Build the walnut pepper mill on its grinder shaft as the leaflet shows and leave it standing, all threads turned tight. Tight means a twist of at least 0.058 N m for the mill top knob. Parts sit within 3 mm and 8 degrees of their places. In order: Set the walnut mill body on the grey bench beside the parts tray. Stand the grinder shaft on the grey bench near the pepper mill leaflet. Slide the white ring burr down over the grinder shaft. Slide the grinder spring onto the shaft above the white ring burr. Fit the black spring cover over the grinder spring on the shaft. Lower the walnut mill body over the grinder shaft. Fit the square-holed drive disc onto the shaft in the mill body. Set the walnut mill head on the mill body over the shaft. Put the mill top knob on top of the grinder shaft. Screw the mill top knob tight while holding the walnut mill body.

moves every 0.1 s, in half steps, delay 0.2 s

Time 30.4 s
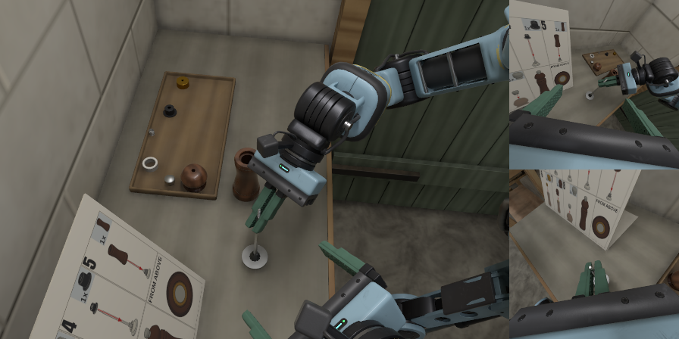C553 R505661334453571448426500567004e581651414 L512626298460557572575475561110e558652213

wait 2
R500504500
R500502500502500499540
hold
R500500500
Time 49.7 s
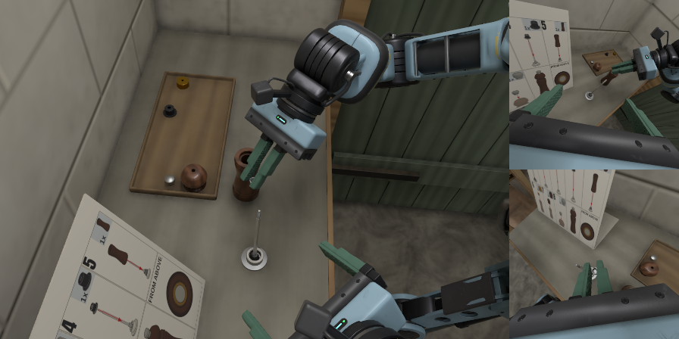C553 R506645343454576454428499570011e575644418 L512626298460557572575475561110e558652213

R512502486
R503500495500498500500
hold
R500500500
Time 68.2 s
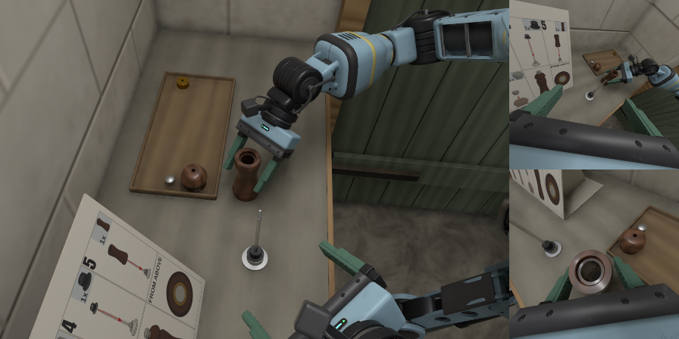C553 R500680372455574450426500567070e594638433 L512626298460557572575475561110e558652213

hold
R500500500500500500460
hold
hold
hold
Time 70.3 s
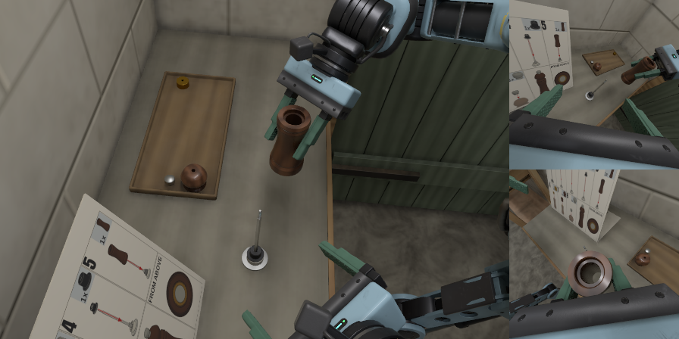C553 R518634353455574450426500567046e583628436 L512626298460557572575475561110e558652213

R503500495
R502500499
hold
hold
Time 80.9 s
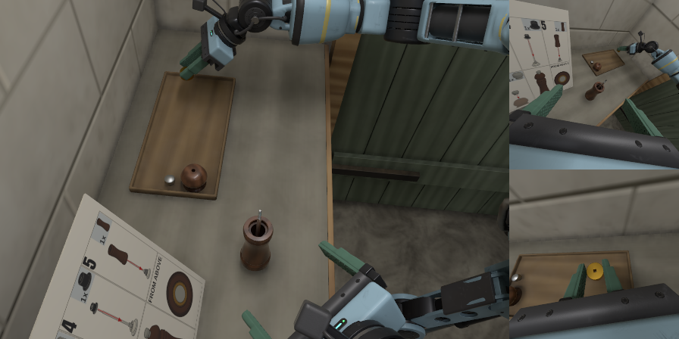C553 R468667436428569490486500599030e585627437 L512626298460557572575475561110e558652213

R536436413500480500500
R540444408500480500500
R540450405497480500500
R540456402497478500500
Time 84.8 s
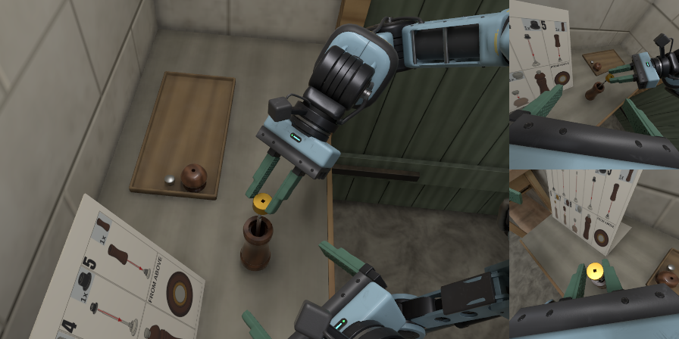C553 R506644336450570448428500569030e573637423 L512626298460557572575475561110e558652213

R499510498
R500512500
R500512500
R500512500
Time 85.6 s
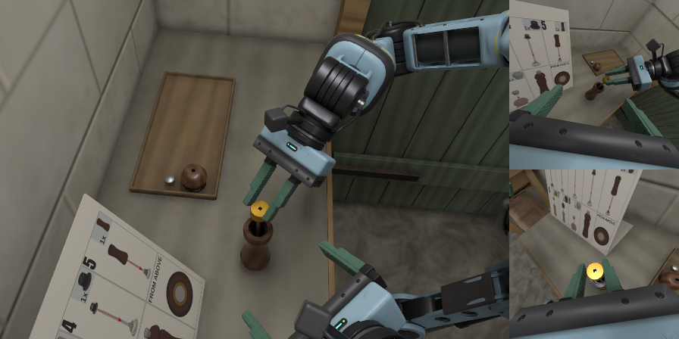C553 R506649335451570448427500568030e574639423 L512626298460557572575475561110e558652213

R500512500
R500512500
R500512500
R500512500
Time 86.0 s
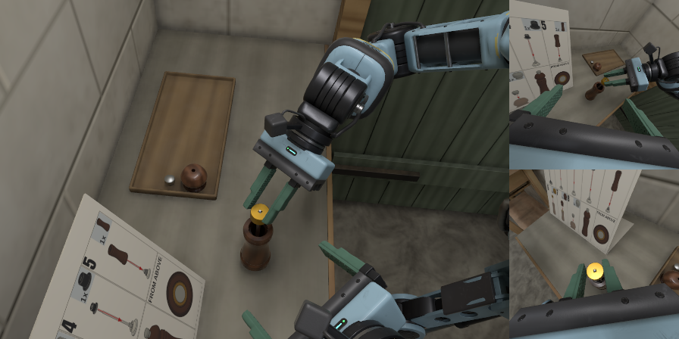C553 R506651335451569447427500568030e576639423 L512626298460557572575475561110e558652213

R500510500
R500510500
R500512500
R500512500
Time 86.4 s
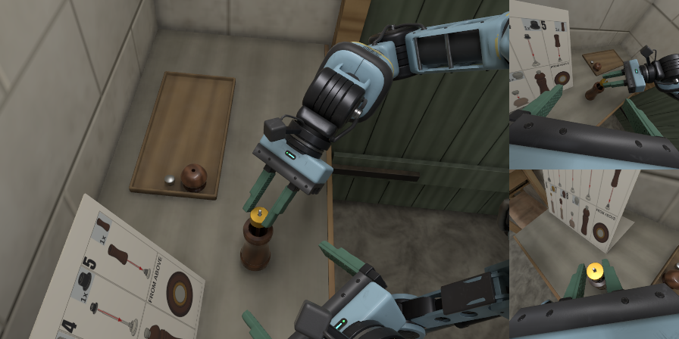C553 R506654335451570448427500568030e577640423 L512626298460557572575475561110e558652213

R500510500
R500510500
R500512500
R500512500
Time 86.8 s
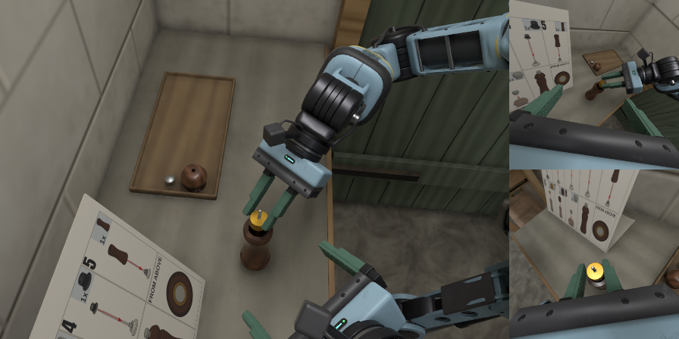C553 R506656335451570448427500568030e578641423 L512626298460557572575475561110e558652213

R500512500
R500512500
R500510500
R500510500
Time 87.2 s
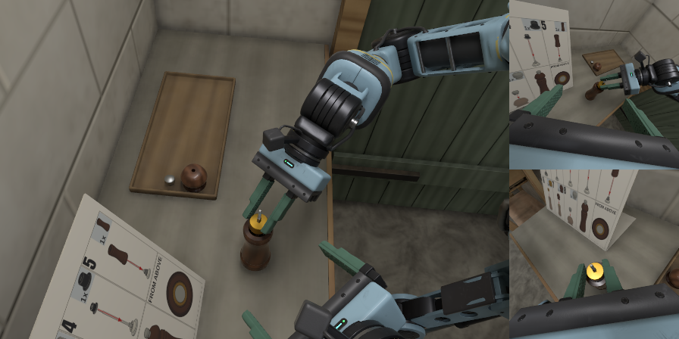C553 R506659335451570447427500568030e579642423 L512626298460557572575475561110e558652213

R500510500
R500512500
R502512499
R502510499
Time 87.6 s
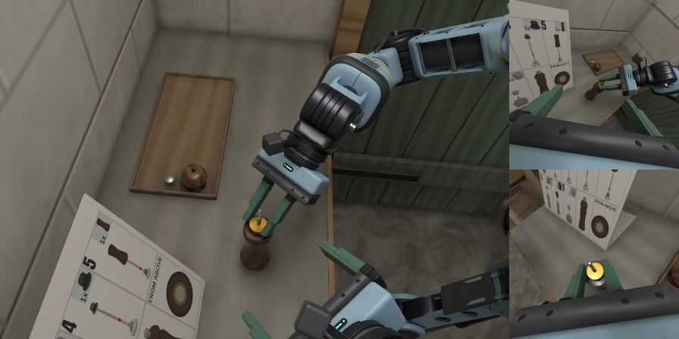C553 R506661335451569448427500568030e580643422 L512626298460557572575475561110e558652213

hold
R500500500
hold
R500500500
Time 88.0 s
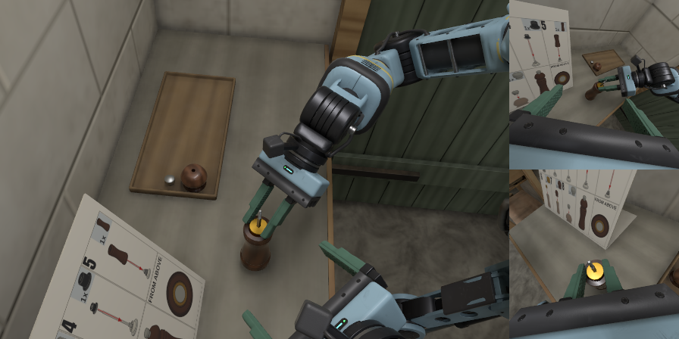C553 R506662335451569447427500568030e580643422 L512626298460557572575475561110e558652213

hold
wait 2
R500500500500500500513
hold
hold
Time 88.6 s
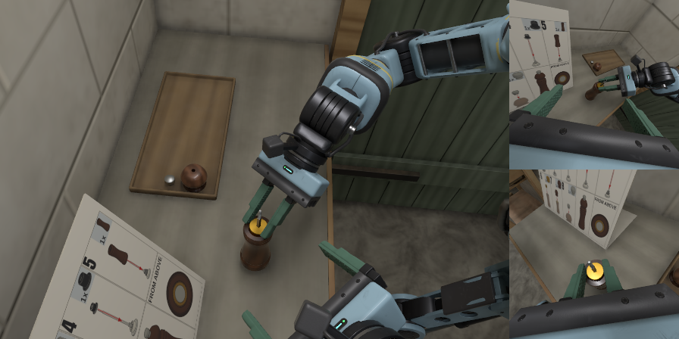C553 R506662335451569448427500568030e580643422 L512626298460557572575475561110e558652213

hold
R506494508
R516480523
R516470543500498500525
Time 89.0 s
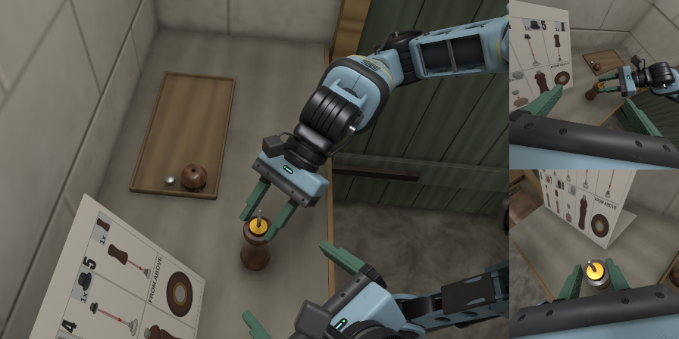C553 R506661336451569448427500568043e580643423 L512626298460557572575475561110e558652213

R503470566500496500500
R482476580502494499500
R455488586502492499500
R440498588502490499500
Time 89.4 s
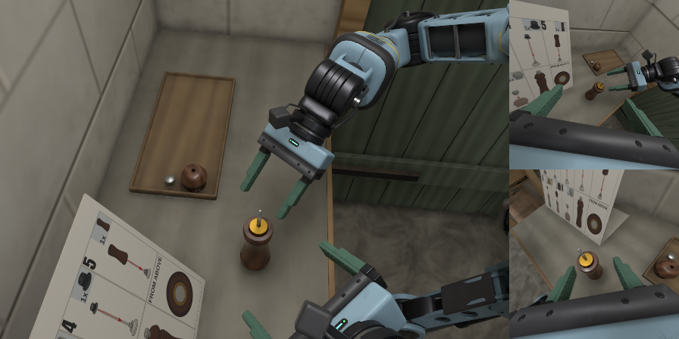C553 R507656349452570447425500567068e585634433 L512626298460557572575475561110e558652213

R434502587502492499500
R433504586502492499500
R433510586502492499500
R436520578502492499500
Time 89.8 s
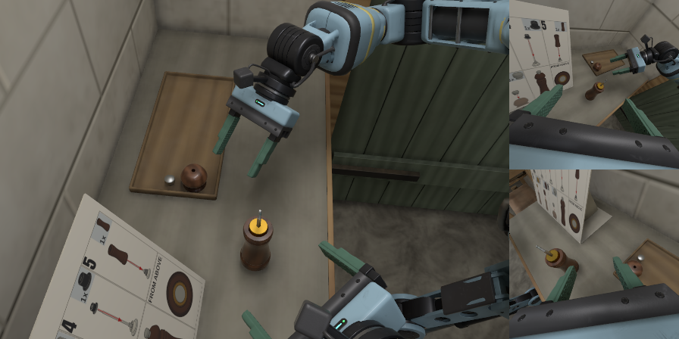C553 R493656368457571445421500561068e583628436 L512626298460557572575475561110e558652213

R445538563502492499500
R458558541502492499500
R472576517
R483574501501498502500
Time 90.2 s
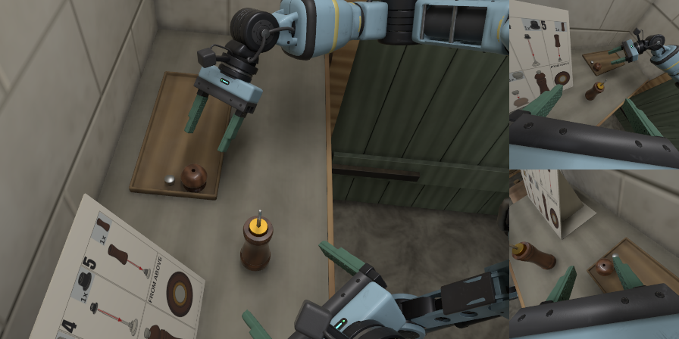C553 R481664382461572442417501556068e577629432 L512626298460557572575475561110e558652213

R491556495501498502500
R496534495
R500516497
R500506500502500499500
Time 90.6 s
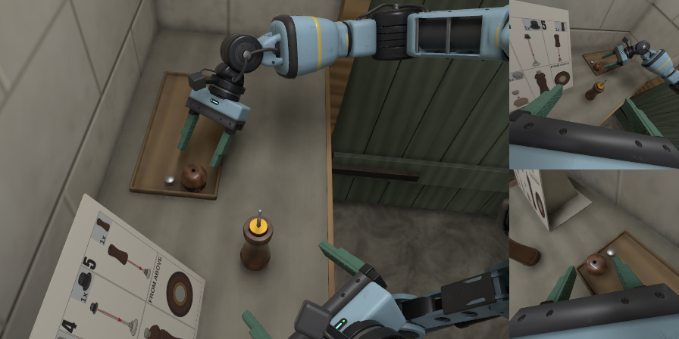C553 R478676381462572442416500555068e575633428 L512626298460557572575475561110e558652213

R500500500
hold
hold
hold
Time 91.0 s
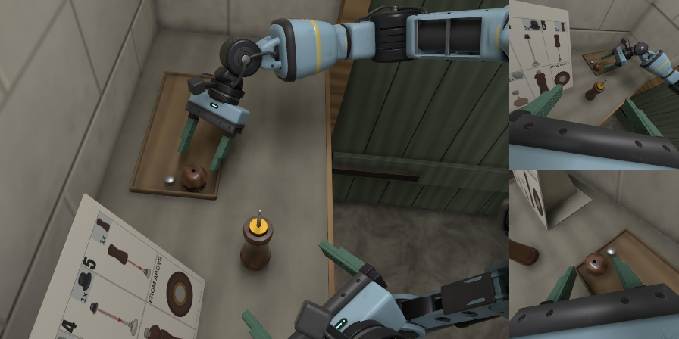C553 R478677381462573442416500555068e574633428 L512626298460557572575475561110e558652213

hold
R494518492
R490536485
R490542480
R489536483
R492532486
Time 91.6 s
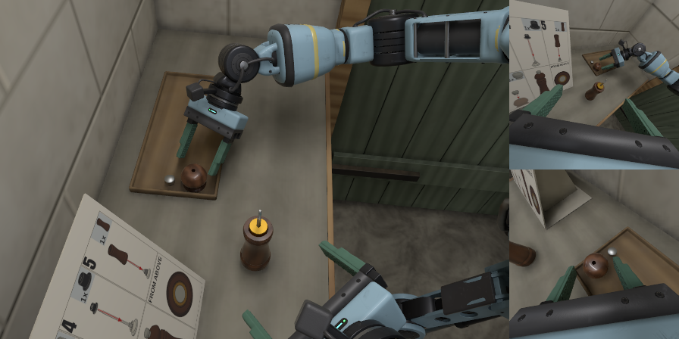C553 R477682379463573442416500555068e573636424 L512626298460557572575475561110e558652213

R494526489
R495514494
hold
hold
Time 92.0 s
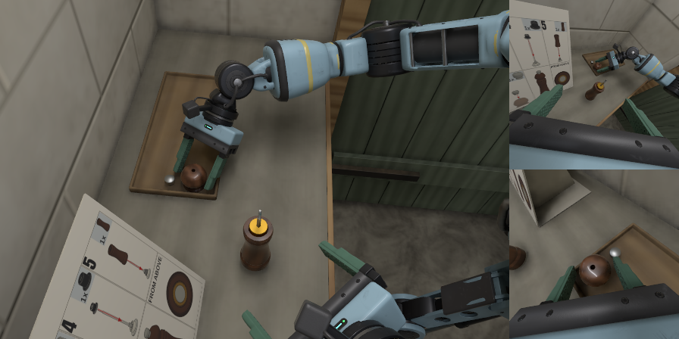C553 R475688376463573442416500555068e571638421 L512626298460557572575475561110e558652213

hold
R500500500500500500475
hold
hold
hold
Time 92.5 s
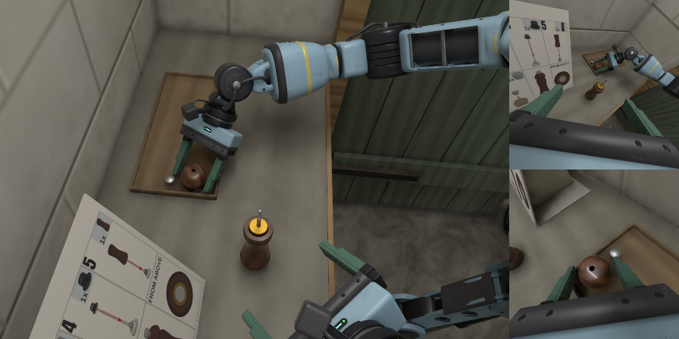C553 R475688376462573442416500555061e571638421 L512626298460557572575475561110e558652213

hold
hold
R502488499
R502466499
R506440495
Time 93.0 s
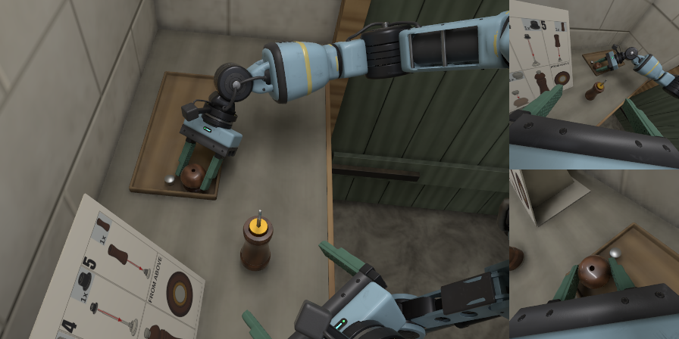C553 R475688376463573442416500555052e571638421 L512626298460557572575475561110e558652213

R517422486500502500500
R530414477500504500500
R537410469500504500500
R541412465500504500500
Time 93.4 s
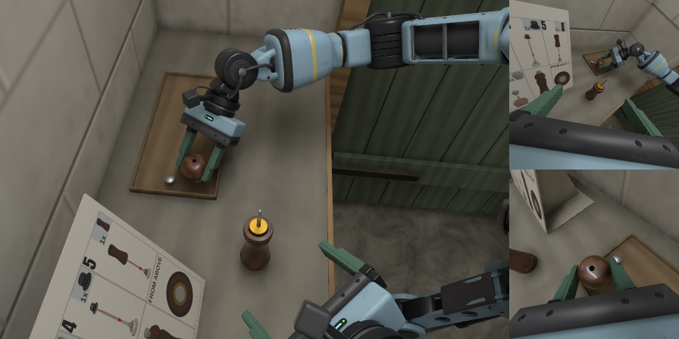C553 R478674374462573443417500556052e574633428 L512626298460557572575475561110e558652213

R546418461500506500500
R554426455
R562434449499504498500
R566446445499504498500
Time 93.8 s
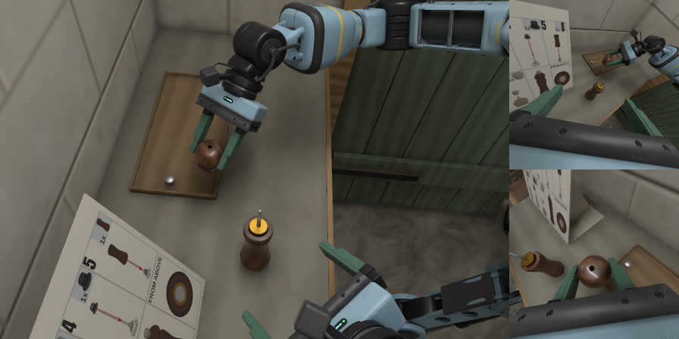C553 R487655366459573445420499559052e577627433 L512626298460557572575475561110e558652213

R571460439500504500500
R571476439
R568488444499502498500
R554496455499502498500
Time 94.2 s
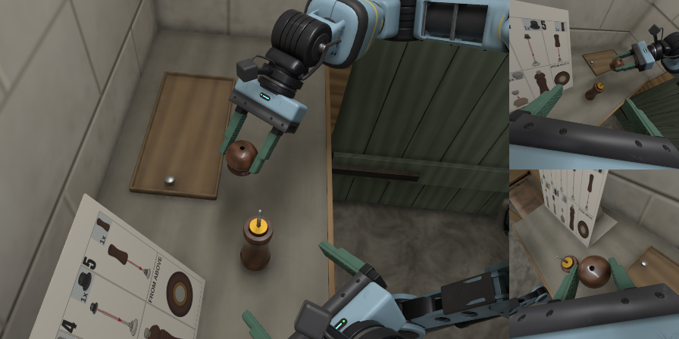C553 R503645354457573446421499562052e579626435 L512626298460557572575475561110e558652213

R537500469500502500500
R521500481
R509500493
hold
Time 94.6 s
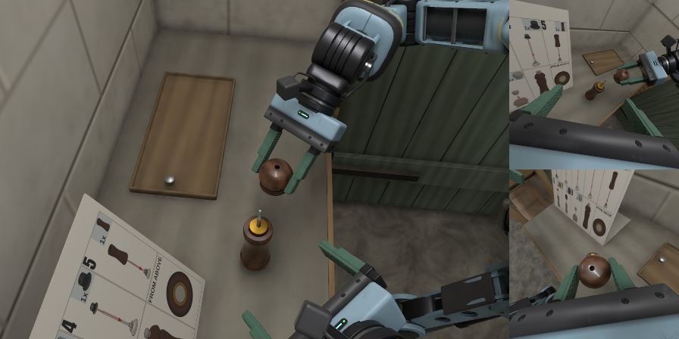C553 R513644345456572447422500563052e580629434 L512626298460557572575475561110e558652213

R500500500
hold
hold
R500500500
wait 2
R494500492
R486500483
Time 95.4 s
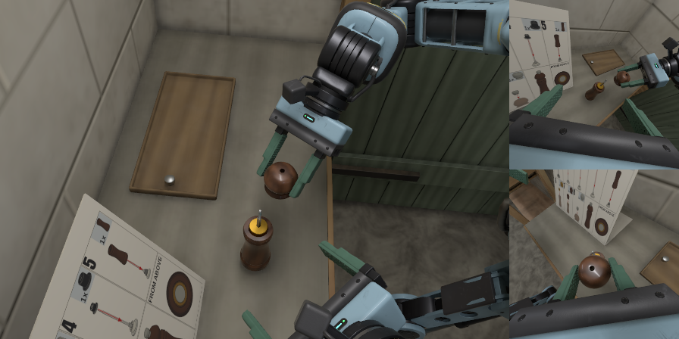C553 R514644345456572447422500563052e580629434 L512626298460557572575475561110e558652213

R478500472
R473500465
R472502468
R477502474
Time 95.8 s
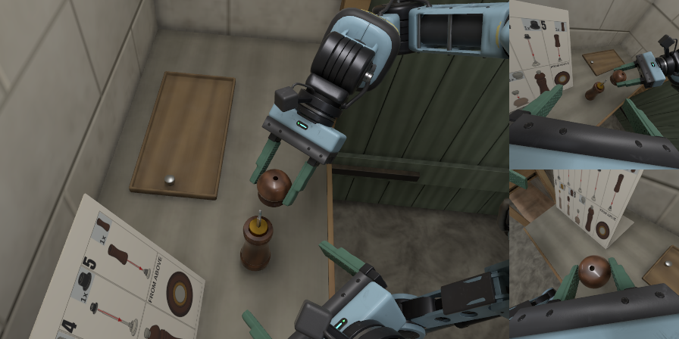C553 R509644339457573447422500563052e573631428 L512626298460557572575475561110e558652213

R486504483
R493504491
R496506495
R499508498
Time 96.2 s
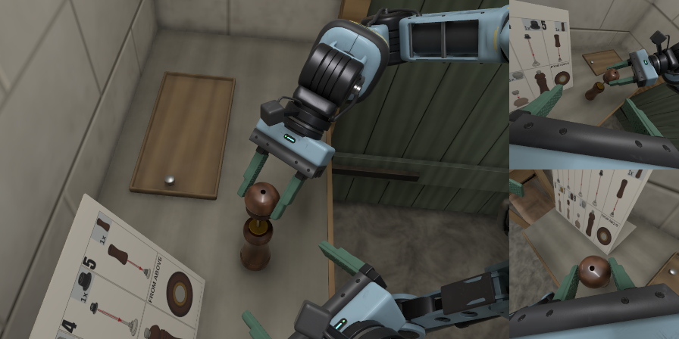C553 R506645335457573447422500563052e570633424 L512626298460557572575475561110e558652213

R501514502
R501520502
R500532500
R500542500
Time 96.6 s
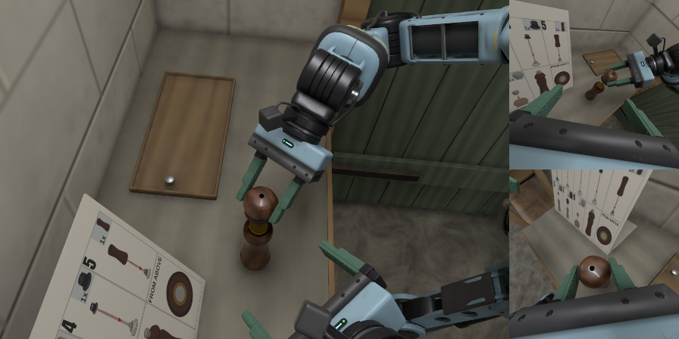C553 R506648335456572447422500563052e571634424 L512626298460557572575475561110e558652213

R500542500
R501538502
R500532500
R500528500
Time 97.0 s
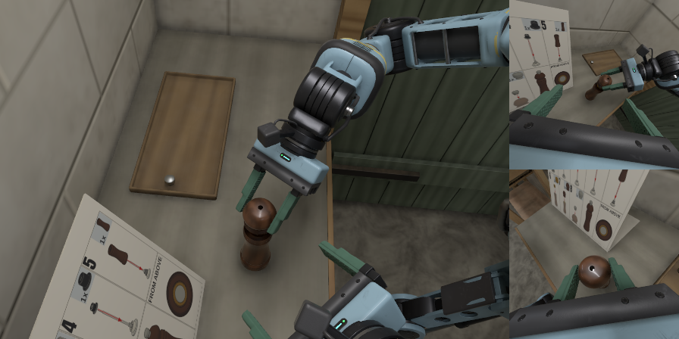C553 R506656335456572447422500563052e574637424 L512626298460557572575475561110e558652213

R500516500
hold
hold
R500500500500500500500
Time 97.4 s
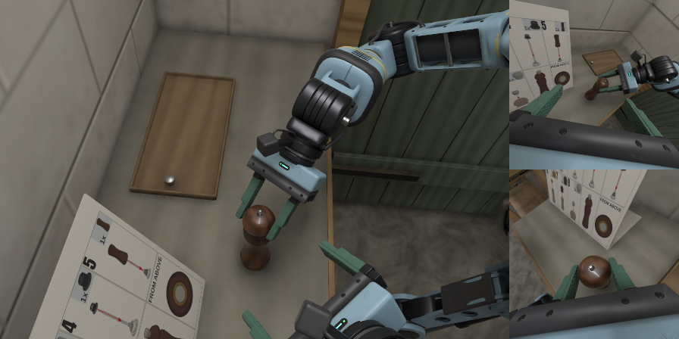C553 R506660335456572446422500563052e576639424 L512626298460557572575475561110e558652213

hold
hold
hold
R500500500500500500515
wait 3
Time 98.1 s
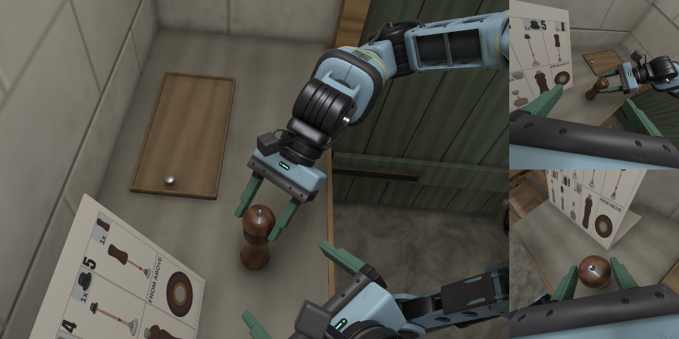C553 R506660335456572446422500563068e576639424 L512626298460557572575475561110e558652213

hold
R509490511
R519476524
R528462539
R531454552500500500467
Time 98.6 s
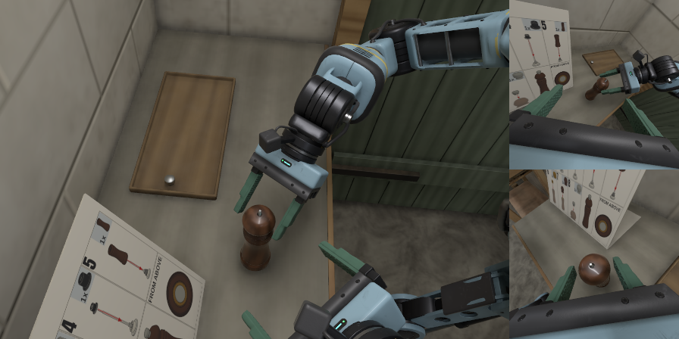C553 R508657337456572446422500563067e577637426 L512626298460557572575475561110e558652213

R517460558
R497476558
R470498559
R446520558
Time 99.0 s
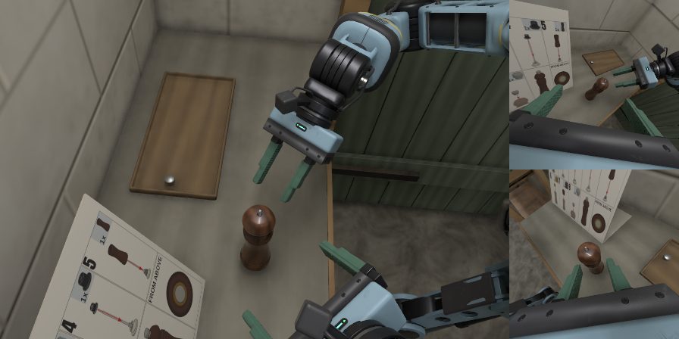C553 R511649349456572446422500563034e584629436 L512626298460557572575475561110e558652213

R432532556
R427538552
R424540552
R424542552498500501500
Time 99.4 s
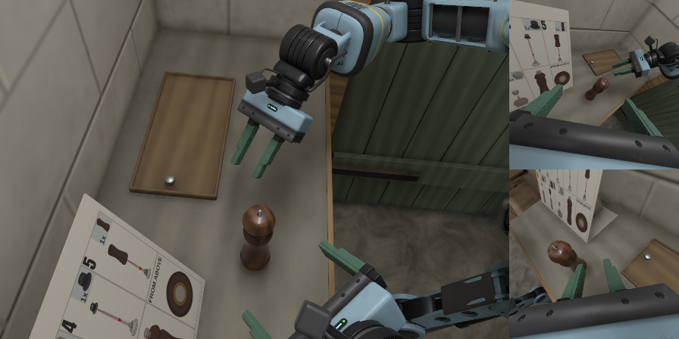C553 R497655361456572446422500563034e583628436 L512626298460557572575475561110e558652213

R424540552
R424540552
R425544551
R427548547
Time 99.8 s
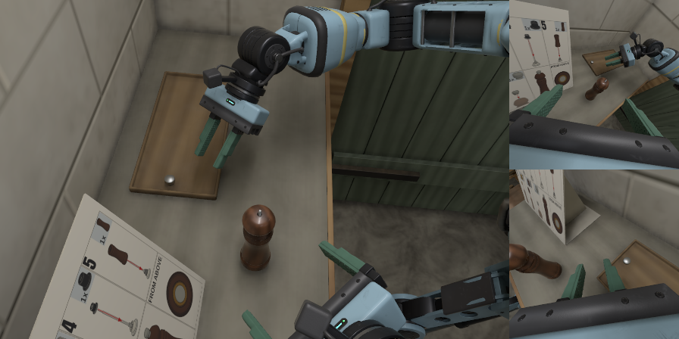C553 R480664373456571445422500563034e576630431 L512626298460557572575475561110e558652213

R438552531
R450556517
R467548503
R483534495
